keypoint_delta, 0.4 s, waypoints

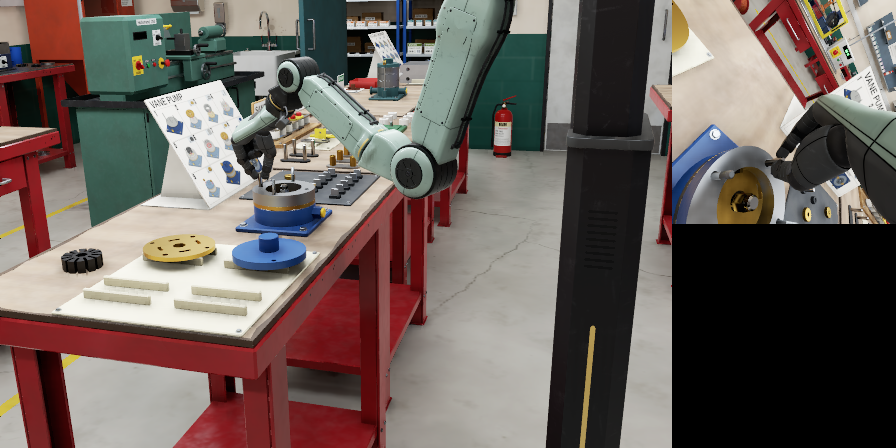R -181 379 1599, 10 94 32, -96 0 30, 0, tips 20 45 148, 22 69 150, 8 54 75, -14 52 67. Base. Camera 490, -1 30 95, 100 2 0

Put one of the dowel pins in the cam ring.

R500513500t502510497i502490497m500500500r500500500 B500500500
